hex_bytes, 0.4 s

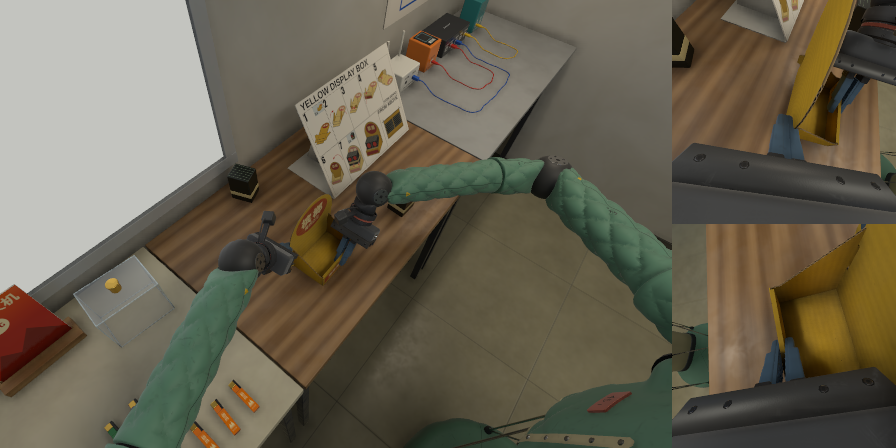R 65 869 509, -33 82 -47, -81 0 59, 6. L -68 808 500, 36 71 61, 85 1 -52, 0. Base. Camera 899, 5 81 58, 100 -6 0

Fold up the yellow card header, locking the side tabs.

800800800800800800FFF8186F2809800800800FFF800800800
